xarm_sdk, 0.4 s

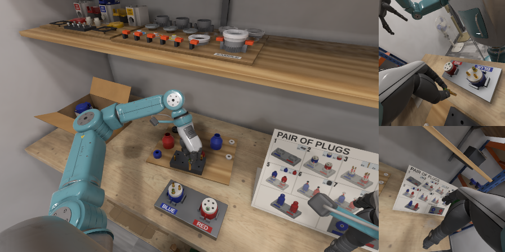R 492 -75 341, 9 11 -99, 99 6 10, 96, tips 15 -12 123, 21 106 124, 4 106 125. L 435 318 154, 0 0 -100, -9 100 0, 0, tips 15 -35 124, 17 -55 125, 7 -45 63. Base. Camera 202 -31 668, 42 64 -65, 84 -55 0
right.set_servo_cartesian([491.7, -74.8, 341.5, 174.5, -6.2, 94.1])
right.set_gripper_position(850)
right.move_thumb(15.0, -12.0, 123.1)
right.move_index(21.2, 105.6, 124.3)
right.move_middle(4.0, 106.3, 125.3)
left.set_servo_cartesian([435.1, 317.9, 153.8, 179.8, 0.1, -174.9])
left.set_gripper_position(0)
left.move_thumb(15.1, -34.9, 124.1)
left.move_index(16.9, -54.9, 125.5)
left.move_middle(6.5, -44.8, 63.1)
base.move(0.0, 0.0, 0.0)

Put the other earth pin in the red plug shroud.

right.set_servo_cartesian([491.3, -74.8, 341.9, 174.4, -6.2, 94.2])
left.set_servo_cartesian([417.4, 222.5, 162.6, 180.2, 0.0, -174.9])
left.move_thumb(16.3, -45.2, 121.2)
left.move_index(18.2, -44.5, 122.1)
left.move_middle(6.5, -44.9, 63.1)
base.move(0.1, -0.2, 0.0)
